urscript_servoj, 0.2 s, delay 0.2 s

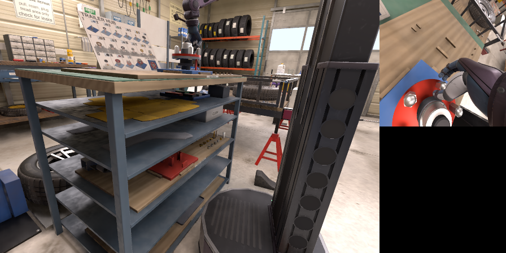R joints 70 46 -107 93 66 -74 161, 447 -227 978, 9 37 -92, -22 -90 -38, 32, tips 12 17 105, 20 61 105, 6 62 106, -8 34 53, -19 33 47. Torso joints 894. Base. Camera 126 707 891, 29 -91 -30, -95 -32 5
servoj([1.2254, 0.8011, -1.8749, 1.6299, 1.1594, -1.2890, 2.8046])
rq_move(154)
set_thumb([0.012, 0.017, 0.105])
set_index([0.020, 0.061, 0.105])
set_middle([0.006, 0.062, 0.106])
set_ring([-0.008, 0.034, 0.053])
set_little([-0.019, 0.033, 0.047])
set_torso([0.894])
set_base([0.000, 0.000, 0.0000])

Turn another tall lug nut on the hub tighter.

servoj([1.2423, 0.8158, -1.9132, 1.6821, 1.0798, -1.2605, 2.5994])
rq_move(155)
set_thumb([0.013, 0.017, 0.105])
set_index([0.020, 0.060, 0.105])
set_middle([0.006, 0.061, 0.106])
set_ring([-0.008, 0.034, 0.054])
set_little([-0.018, 0.033, 0.049])
set_base([0.000, 0.000, 0.0002])
